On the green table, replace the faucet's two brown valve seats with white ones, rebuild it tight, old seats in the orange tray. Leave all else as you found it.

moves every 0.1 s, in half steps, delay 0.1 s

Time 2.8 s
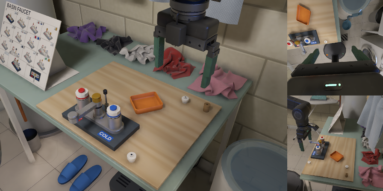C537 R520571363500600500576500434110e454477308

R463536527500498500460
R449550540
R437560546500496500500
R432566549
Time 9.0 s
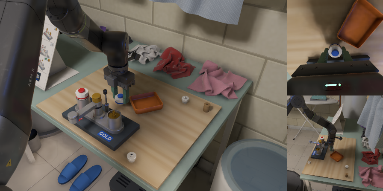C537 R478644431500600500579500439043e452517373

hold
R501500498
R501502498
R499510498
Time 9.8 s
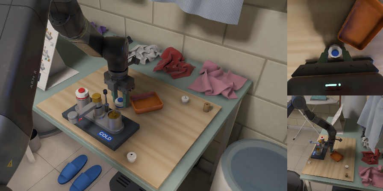C537 R478649431500600500579500439043e452520375

hold
R501500498
hold
hold
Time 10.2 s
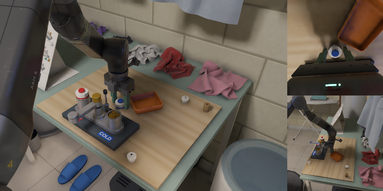C537 R478649431500600500579500439053e452521375

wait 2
R501488498
R501472498
R501448496
R499428496502500501510
R499412487
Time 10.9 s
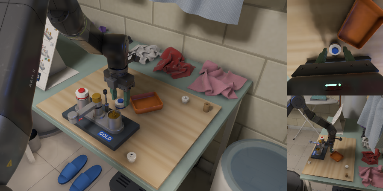C537 R478641430500600500579500439053e451514371

R498406477
R498412458
R499424439
R498446420
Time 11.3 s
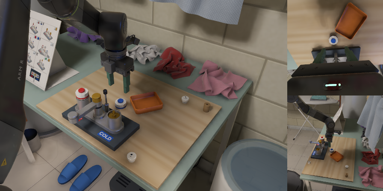C537 R477622424500600501579500439063e450501358

R497466410
R496486405
R495500409
R496516428
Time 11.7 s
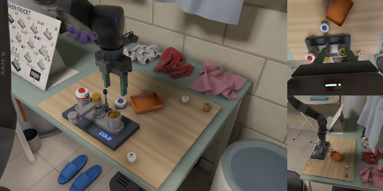C537 R477616405500600501579500439063e449491344

R500526450
R501528473
R501520488
R501510496
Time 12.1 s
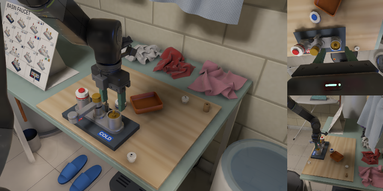C537 R476621396500600500579500439063e449491344

hold
R501500498
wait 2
R501510498
R501522498
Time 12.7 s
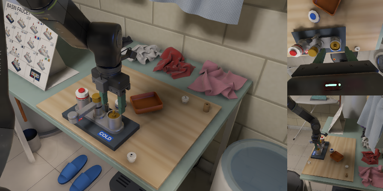C537 R476622395500600500579500439063e449491345

R500538500
R502548501
R502548499
R501540498500498500500
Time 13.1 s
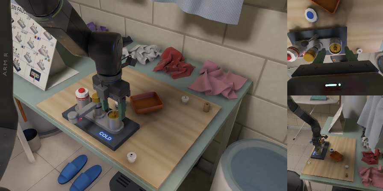C537 R476631396500600500579500439063e451496352

R501528498
R501516498500500500500
R501508498
R501502498
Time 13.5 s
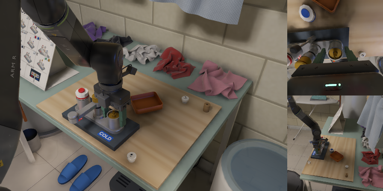C537 R476637395500600500580500440063e451499355

hold
R501498498500500500477
hold
hold
hold
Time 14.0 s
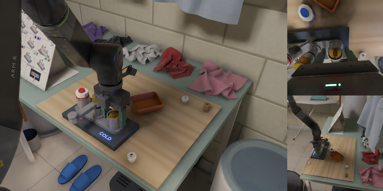C537 R476637395500600500580500440051e451499355

hold
hold
R502498499500500500492
hold
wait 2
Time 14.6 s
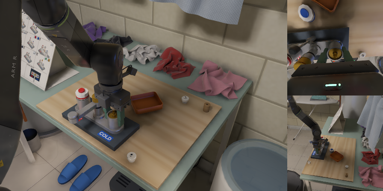C537 R476637395500600499580500440047e451499355

R501488498
R501472498
R501446498
R501426498
R501422498
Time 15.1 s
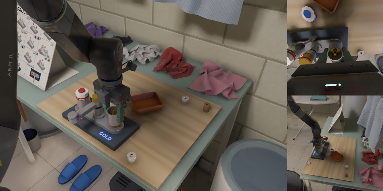C537 R476629396500600500580500440047e450493348

R502432499
R510452501
R521474506
R542502512
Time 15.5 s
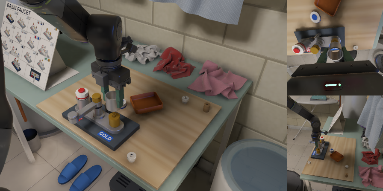C537 R478616396500600500580500440047e450489341

R562526518
R575544522
R579556523
R575562522
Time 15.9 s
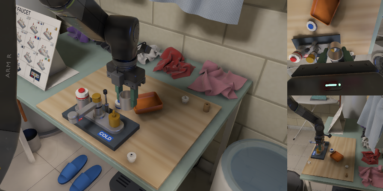C537 R491623400500600499580500440047e459497350

R567564519
R550560514
R531552509
R516538502
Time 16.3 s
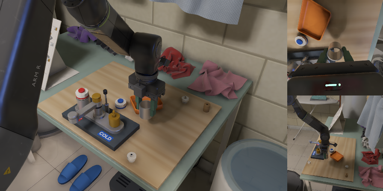C537 R504636404500600499580500440047e468507359

R507524498
R502510499
hold
hold
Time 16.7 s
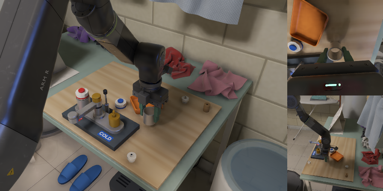C537 R505641405500600499580500440047e469509361

R499498498
hold
R499498498
hold
R499498498
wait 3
R501510498
R501520498
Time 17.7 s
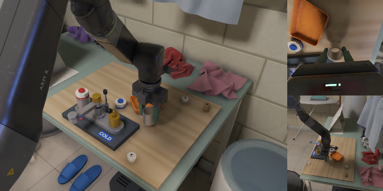C537 R505641405500600500580500440047e469510361

R501522498
R501518498502500501510
R501510498
hold
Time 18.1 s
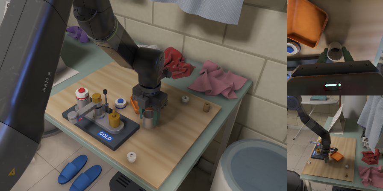C537 R505646405500600500580500440047e470512363

hold
hold
hold
R501486498
R501472498
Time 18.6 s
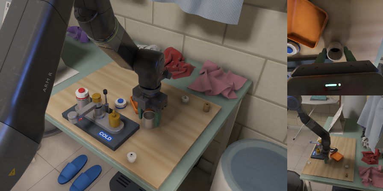C537 R505645405500600500580500440057e470512363

R501454496
R499440498500502500497
R487440494500514500500
R474450490500528500500
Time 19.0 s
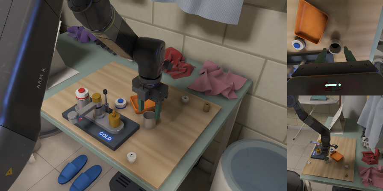C537 R504634404500600500577500436057e467504357

R461460485500534500500
R453468482500536500500
R447474483500536500500
R445478482499536502500
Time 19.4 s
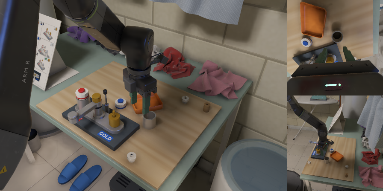C537 R494626401501600500557500418054e460498351

R445480480499536502500
R445480480500536500500
R445482480500534500500
R451488482502532501500
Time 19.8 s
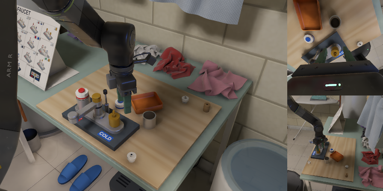C537 R482622397500600500533500406054e452492346

R464496488502524501500
R477500491499514502500
R491502495499506502500
hold
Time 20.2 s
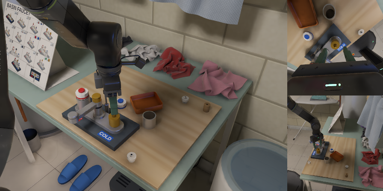C537 R476622395500600500521500402054e449491344

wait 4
R502500499
hold
hold
hold
R501508498500502500500
